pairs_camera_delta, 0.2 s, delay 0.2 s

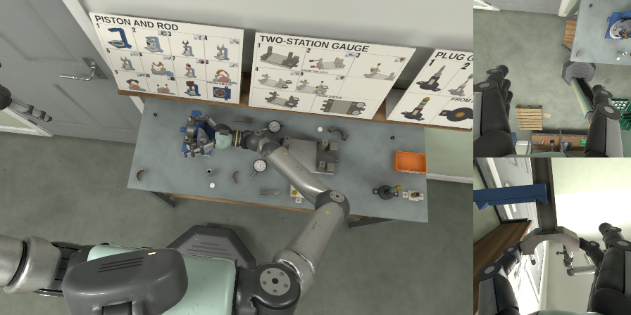R -160 -88 1149, -99 -13 -3, -11 96 -27, 79, tips 0 -52 145, 23 78 145, 0 45 147, -23 87 141. L -582 -115 860, 0 27 96, 99 11 -3, 126, tips 0 76 145, 23 -74 147, 0 -74 147, -23 -74 147. Base. Camera 1307, 0 -27 -96

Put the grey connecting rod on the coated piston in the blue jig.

R: position x=+1 y=-22 z=+14 rotation rx=+0.3 ry=+1.5 rz=+0.1 grip=-15 thumb thumb_x=+0 thumb_y=+30 thumb_z=-3 middle middle_x=+0 middle_y=-43 middle_z=-11 ring ring_x=+0 ring_y=+2 ring_z=-2 | L: position x=+0 y=+0 z=+0 rotation rx=+0.0 ry=-0.1 rz=+0.0 | base forward=+0 left=+0 turn_left=+0.0
